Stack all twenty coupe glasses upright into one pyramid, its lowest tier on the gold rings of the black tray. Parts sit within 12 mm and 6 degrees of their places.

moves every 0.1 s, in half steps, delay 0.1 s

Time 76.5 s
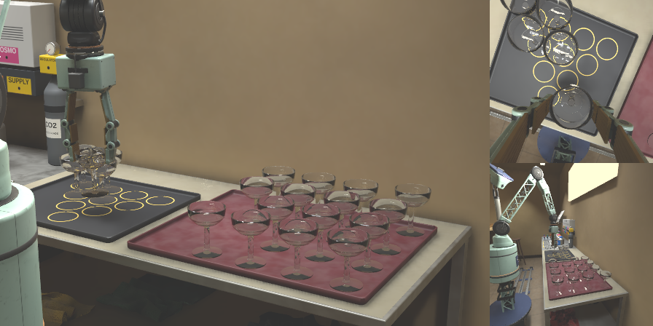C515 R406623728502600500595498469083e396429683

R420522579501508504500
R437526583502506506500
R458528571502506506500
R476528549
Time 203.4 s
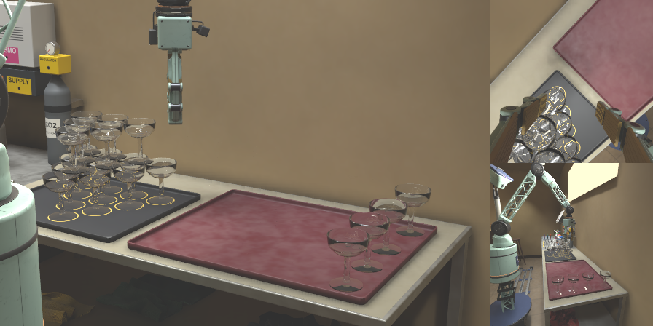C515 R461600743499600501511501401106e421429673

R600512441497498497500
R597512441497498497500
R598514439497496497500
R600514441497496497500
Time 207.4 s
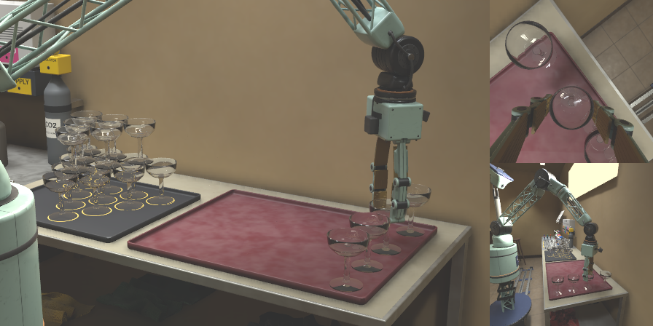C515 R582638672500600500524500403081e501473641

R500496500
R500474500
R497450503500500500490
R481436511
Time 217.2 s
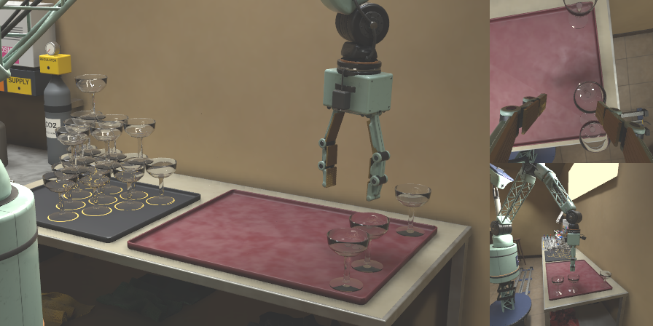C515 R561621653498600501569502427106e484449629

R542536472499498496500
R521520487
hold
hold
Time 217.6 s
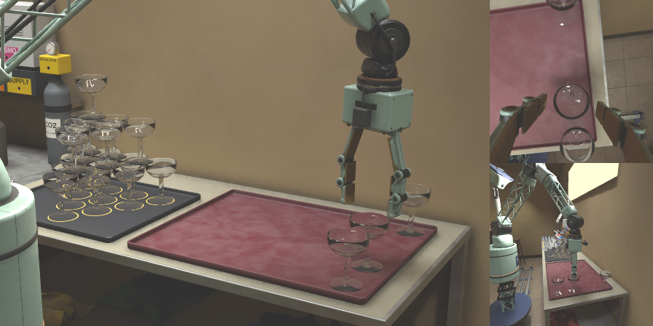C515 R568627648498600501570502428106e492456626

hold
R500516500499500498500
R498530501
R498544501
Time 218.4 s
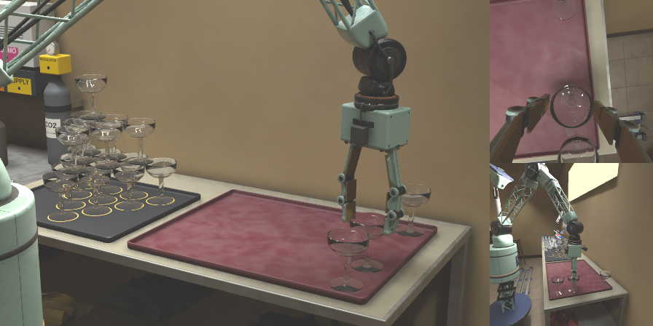C515 R568637648499600500570501428090e496461628

hold
hold
R500500500500500500485
R500500500
hold
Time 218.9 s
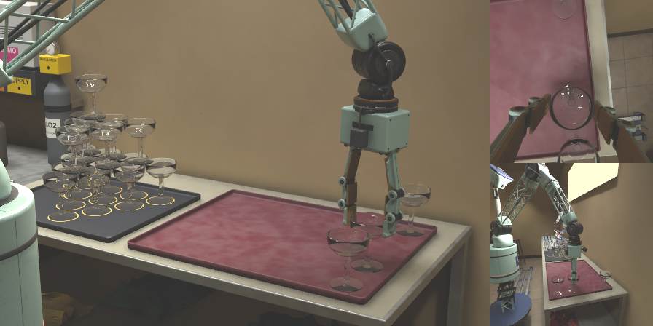C515 R568638648500600500570500428089e497462628

hold
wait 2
R500496500
R500474500499500498490
R497450503
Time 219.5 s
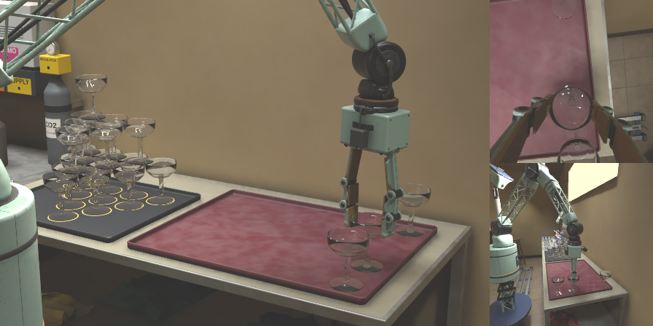C515 R568638648499600500570500428081e497462628

R481436511500500500500
R460438524
R437444541
R420444551498498501500
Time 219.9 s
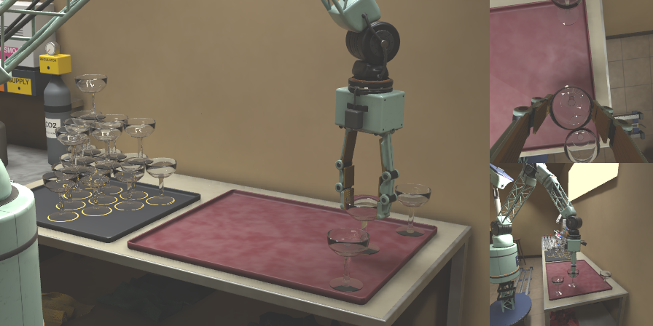C515 R564627650501600500570500428081e489453628

R411450556
R409452557500498503500
R408454558501498504500
R406456557
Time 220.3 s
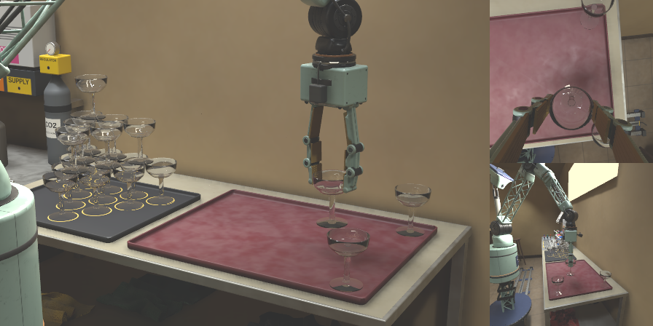C515 R547616661502600499571498429081e474441633

R406460557501498504500
R408462558
R406462560501498504500
R406462560
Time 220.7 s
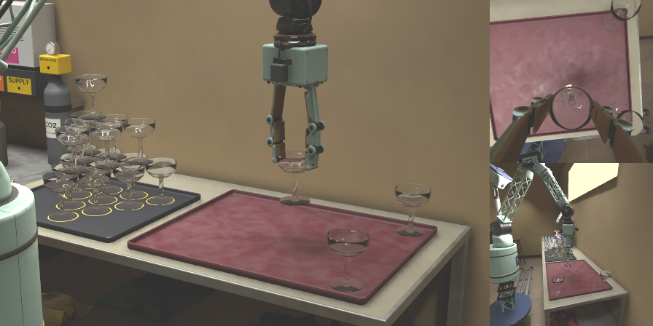C515 R527608672502600499571498430081e459432638

R403464559501498504500
R406464560
R405466561502498506500
R405464561502496506500
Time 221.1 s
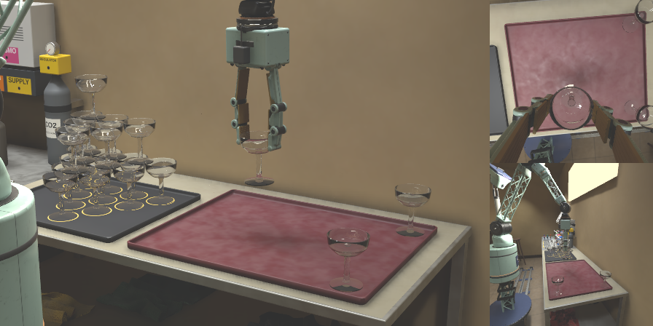C515 R508600684502600499572498431081e444425642

R403466559
R403466559
R405468561501498504500
R405470561
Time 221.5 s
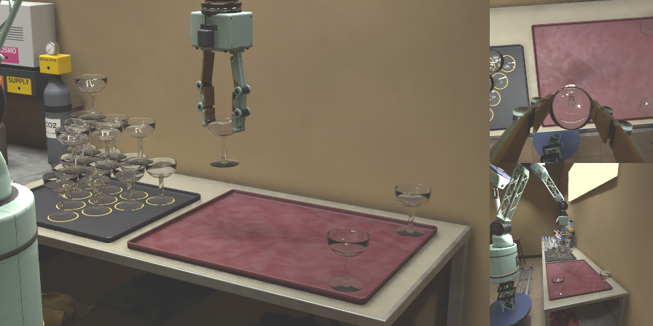C515 R488593696502600499573498432081e430419644

R405470561501498504500
R405470561
R405470561503498503500
R402472561
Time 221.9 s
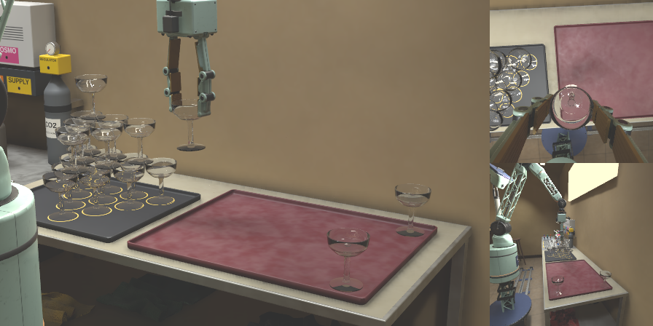C515 R468587708502600499574498433081e416416646

R402472561502496506500
R403472562
R403474562
R402476563501498504500
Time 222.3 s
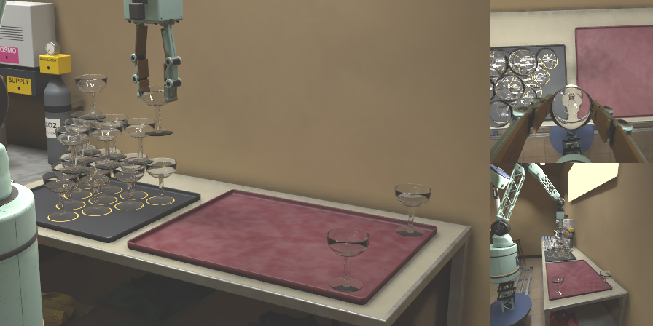C515 R448581720502600499575498434081e405413648

R402476563
R402478563
R402480563504498505500
R403484562
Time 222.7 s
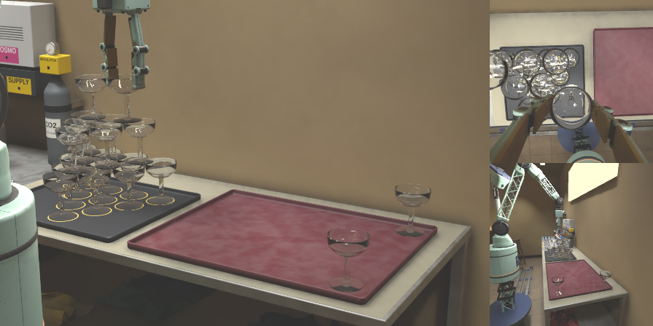C515 R427576732502600499576498435081e395413651

R405490561
R409494560
R428508546501498504500
R452516530
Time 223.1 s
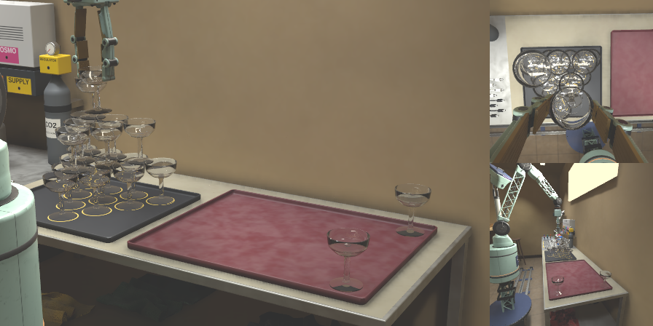C515 R408574744502600499576498435081e388414656

R479514515
R494504505
hold
hold
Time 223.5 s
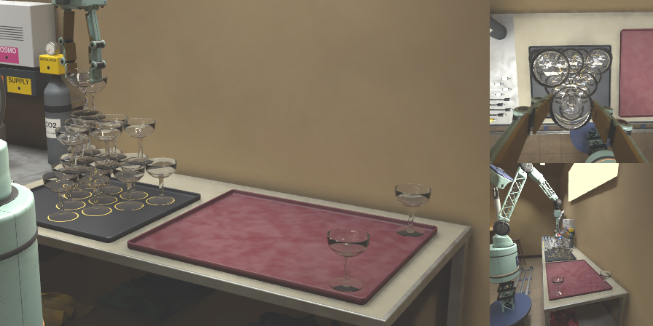C515 R401576748501600500577499436081e386415659

hold
hold
R501516502
R501530502
R501536502
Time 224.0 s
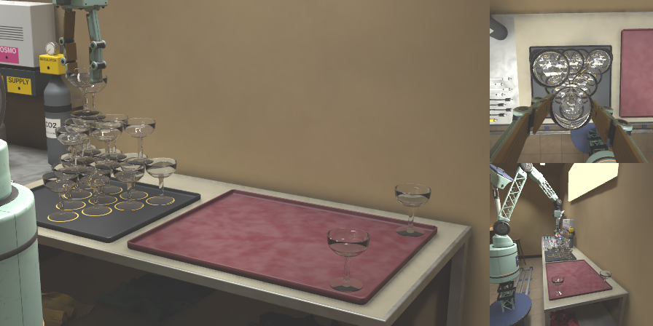C515 R402577748500600500577500436081e386415660

R500528500
R500518500
R500512500500500500525
R499504498
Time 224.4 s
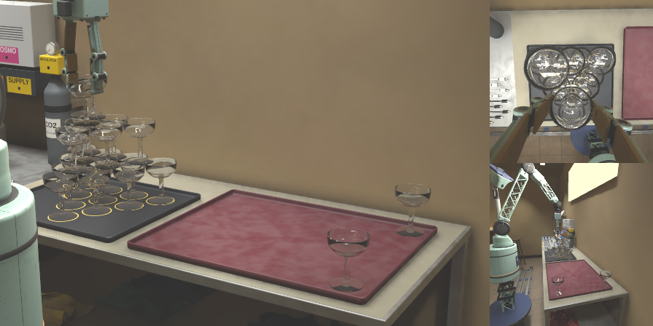C515 R402583748500600500577500436081e387417664

hold
hold
hold
hold
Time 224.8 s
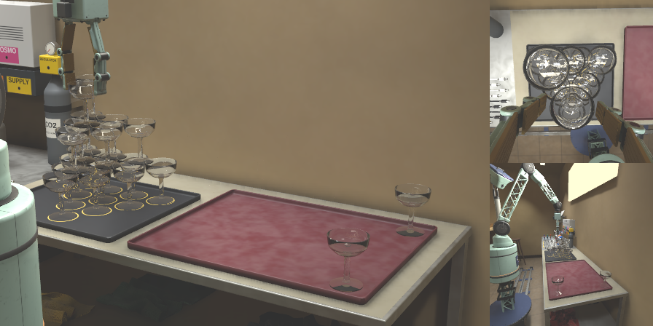C515 R402584748500600500577500436106e387418664

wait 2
R500476500
R503450497
R515440487500502500500
R535454473500504500500
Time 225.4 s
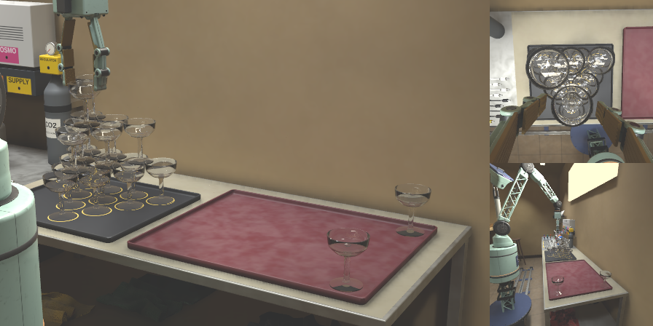C515 R402579748500600500577500436106e386416661

R559476452500506500500
R577488434500506500500
R589502426500508500500
R591510425497508500500
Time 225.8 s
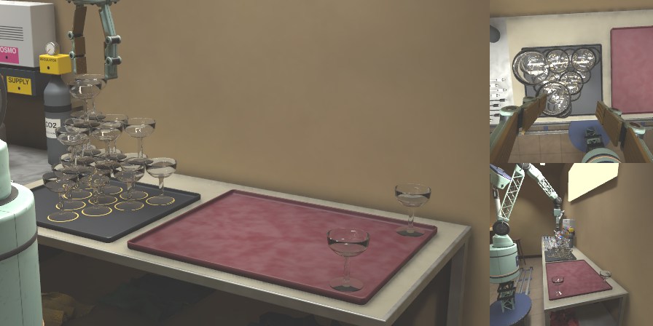C515 R413573739500600501575501433106e390412651

R592516423496510498500
R591520425497510497500
R590524423497510497500
R591524425496510495500
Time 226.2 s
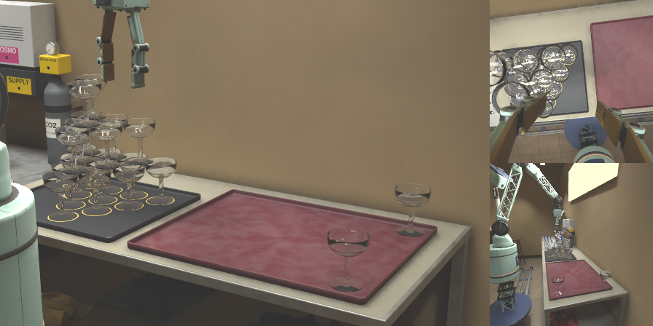C515 R431575724498600501570502429106e397411644

R591526425496512495500
R589526426498512494500
R588528424498512494500
R589530426496512495500
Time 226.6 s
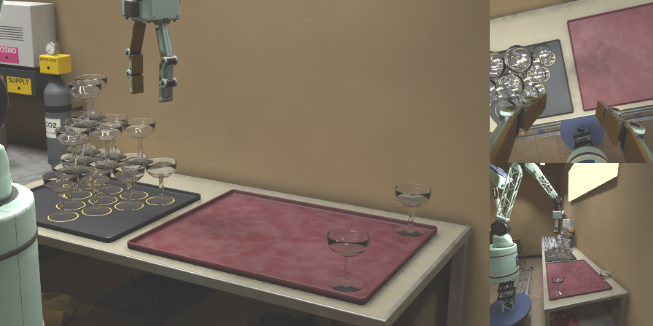C515 R450581709498600501564502423106e406411640

R589532426496512495500
R591532425496512495500
R589532426496512495500
R589534426496512495500
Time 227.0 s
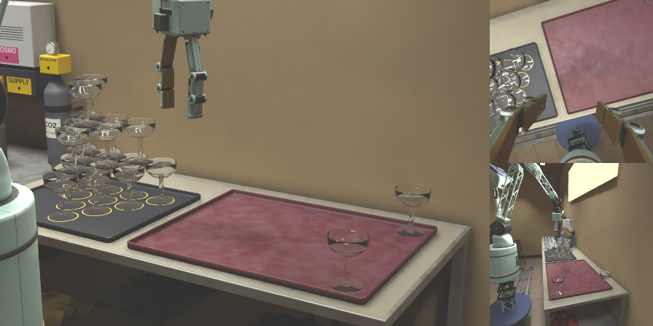C515 R468587694498600502557502418106e417413637

R589534426496512495500
R589534426496512495500
R591534427496512495500
R589538426496512495500
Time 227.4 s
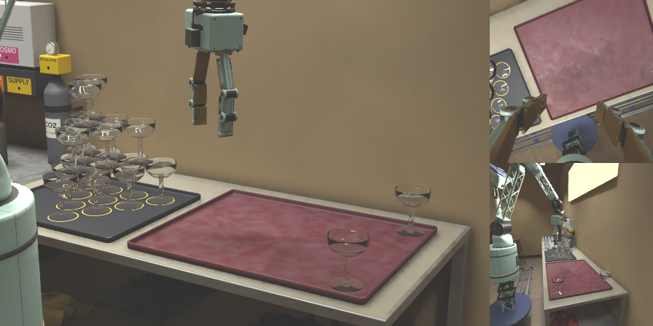C515 R487593679498600502550503414106e430416634

R588538427496512495500
R588538427496512495500
R589538426496512495500
R589540426496512495500
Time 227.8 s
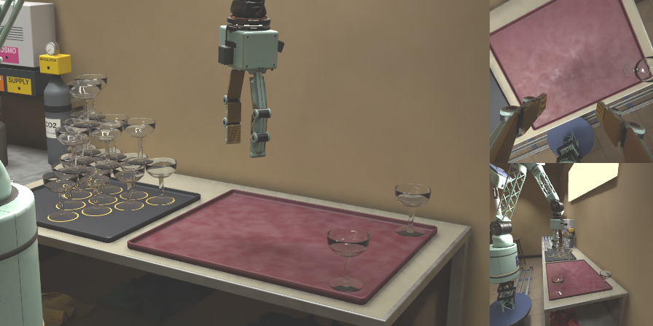C515 R505601664498600502543502410106e444421630

R588540427496512495500
R588540427496510495500
R588542427496510495500
R589544429498510494500
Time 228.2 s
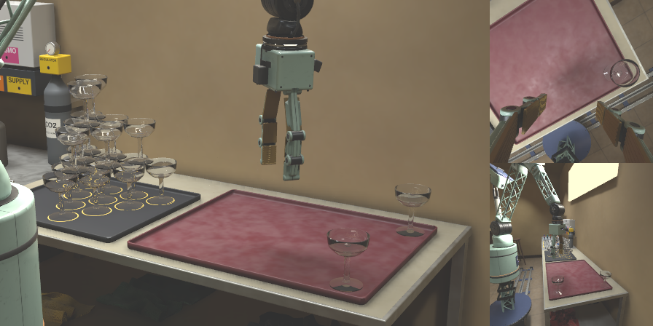C515 R523608649498600501535502406106e459428624

R588546430498510494500
R586546429496508495500
R585548433496508495500
R578550438497506497500
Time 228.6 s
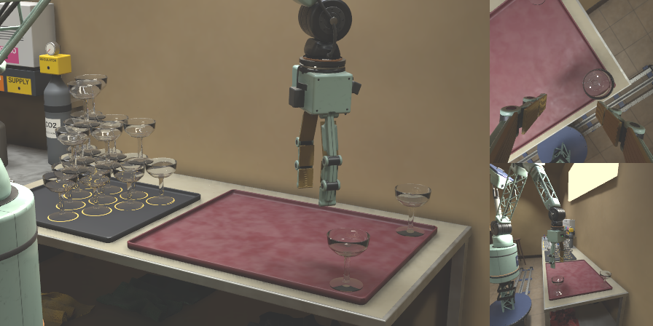C515 R540617635498600501529502404106e474437617

R559544452499506496500
R539538469
R517522486
R507508496
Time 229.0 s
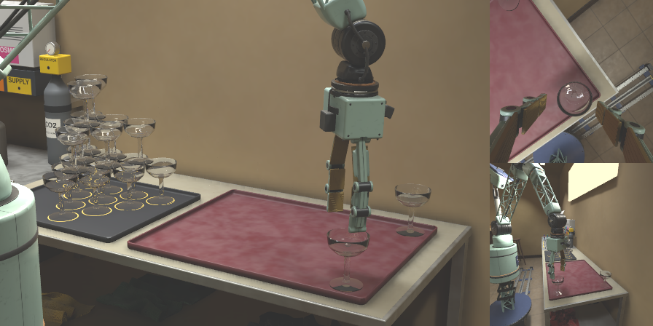C515 R553626624498600501525502403106e486446612

hold
hold
R500516500
R502530499
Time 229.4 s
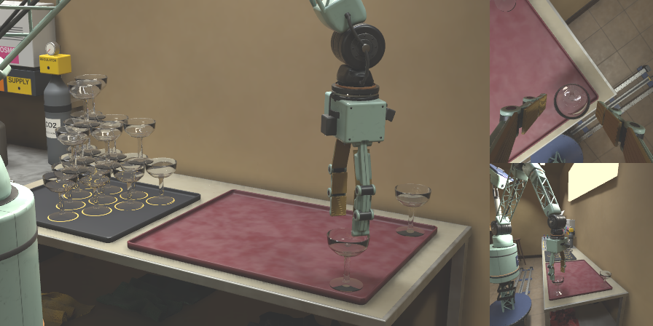C515 R554627624500600501525501403106e486447612

R502542499
R500544500499500498483
R500536500
R500526500500500500500
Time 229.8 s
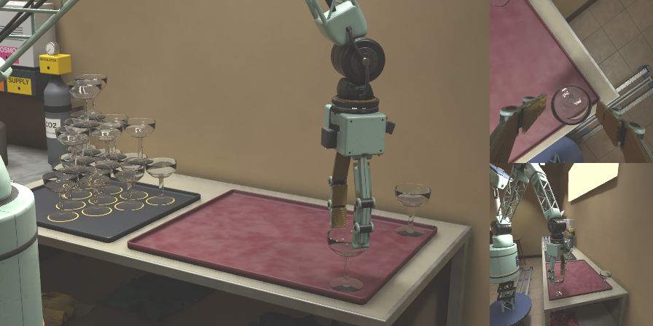C515 R554635624500600500525500403106e490451613

R500512500
hold
hold
R500498500500500500485
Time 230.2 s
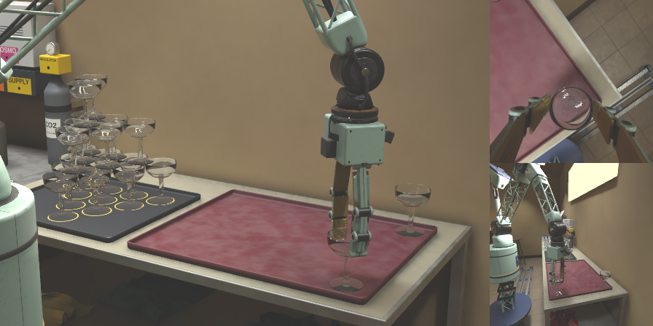C515 R554638624500600500525500403089e493453613

hold
hold
hold
R500496500
R500476500500500500490
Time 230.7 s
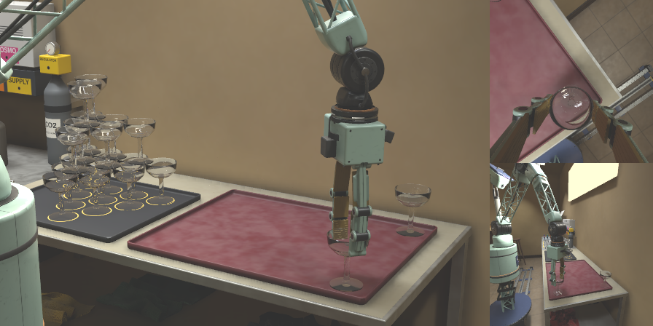C515 R554638624500600500525500403081e492453613

R497452503
R486438515
R469440532
R449442551498502501500
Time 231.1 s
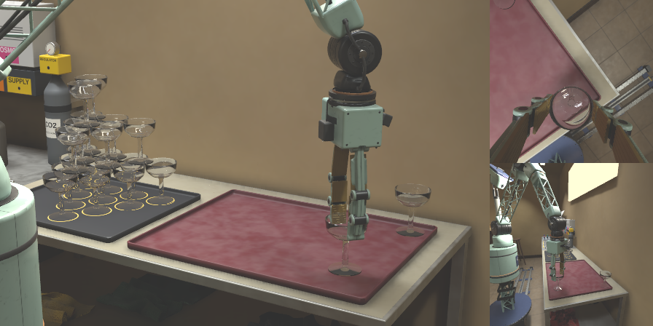C515 R552629626500600500525500403081e487448613

R438442566
R429450574
R429454577
R427456578503502503500
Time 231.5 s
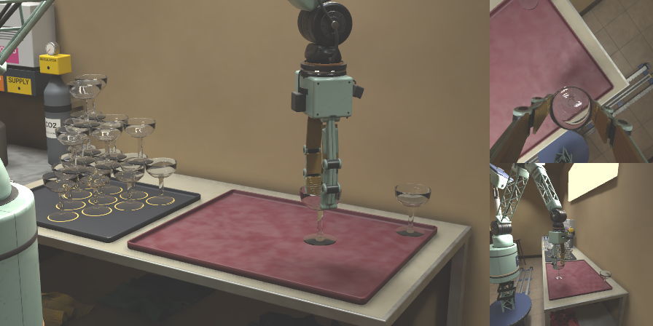C515 R539618639501600499524499403081e474438620

R426456579
R427460581503502503500
R428460582
R428462582
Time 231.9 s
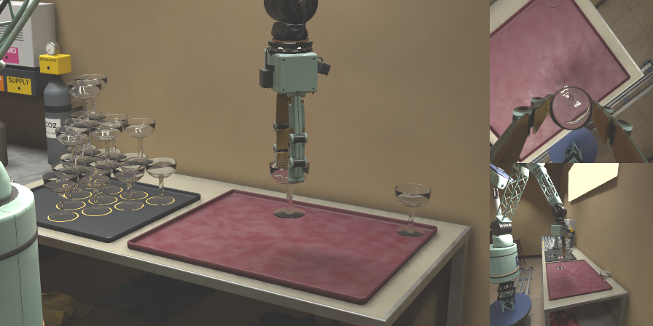C515 R524609655502600499522499403081e460430628

R427462581503502503500
R428464582
R427466584
R428466585504502505500
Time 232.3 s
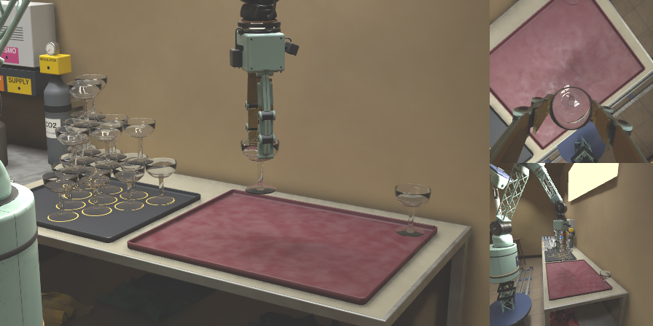C515 R509601672502600499521498402081e447424635

R430466587
R431466586503502503500
R430468587501502504500
R430468587
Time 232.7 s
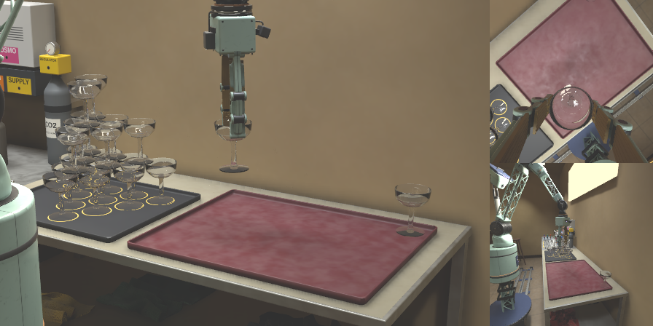C515 R494594689502600499520499402081e435420641

R431468588503502503500
R430468587
R430470587504502502500
R427472587504502505500
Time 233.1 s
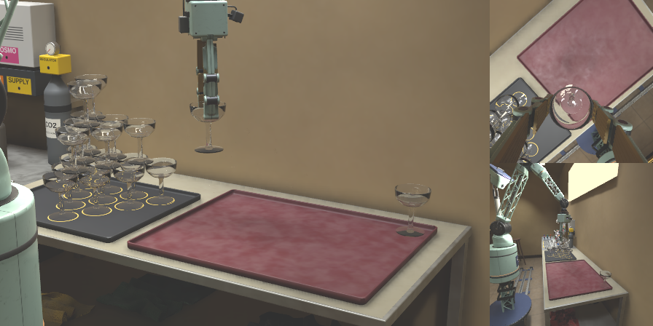C515 R479587706502600498519498402081e424418646

R427472587504502505500
R427472587
R425472585503502503500
R423476585
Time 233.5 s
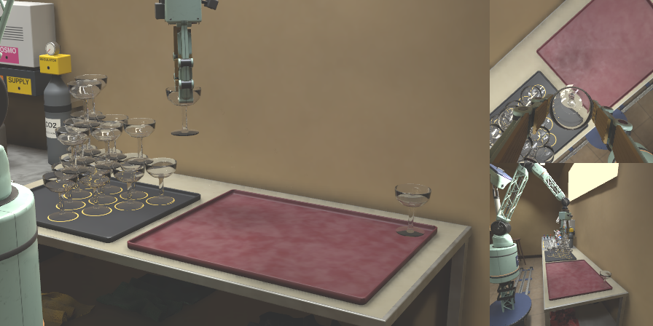C515 R464582723501600499517499401081e415417652

R421476583503502503500
R419478580
R416478577
R413482577503502503500
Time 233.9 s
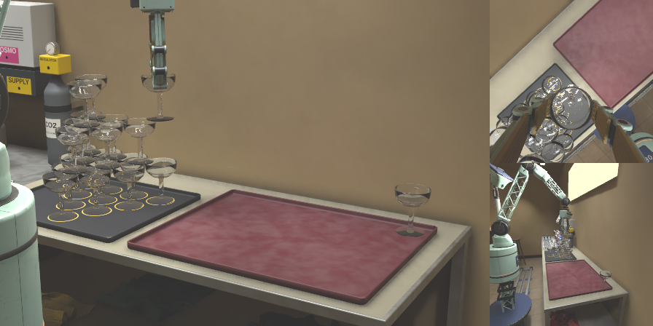C515 R447577740502600499516498401081e407418658

R411484574
R410490570
R413496561504500505500
R434508546
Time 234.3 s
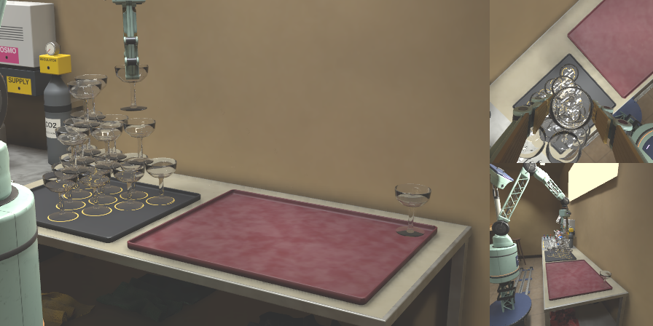C515 R429574754502600499515498401081e399419664

R457516529
R480514514
R494506505
R500502500501502502500
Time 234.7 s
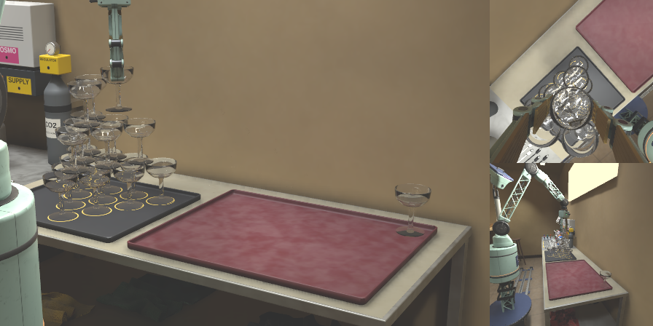C515 R421576759500600500515500401081e395420668

hold
hold
R501512502
R501528502
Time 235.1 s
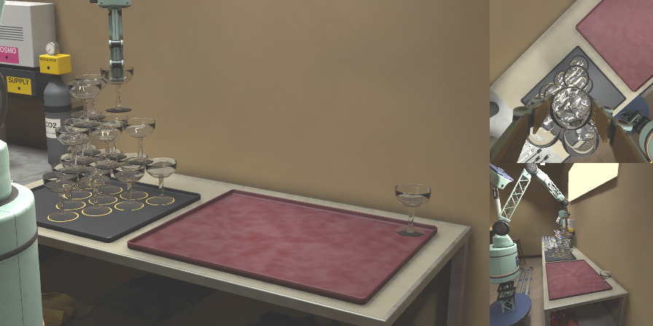C515 R421576759500600500514500401081e395420668

R501534502
R500528500
R500516500
R500512500500500500525
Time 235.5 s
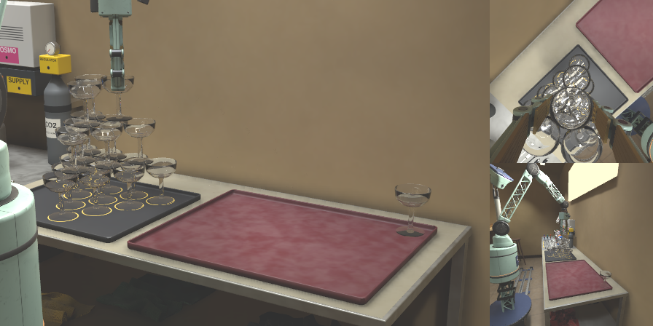C515 R421583759500600500514500401081e396422671

hold
R500502500
hold
hold
hold
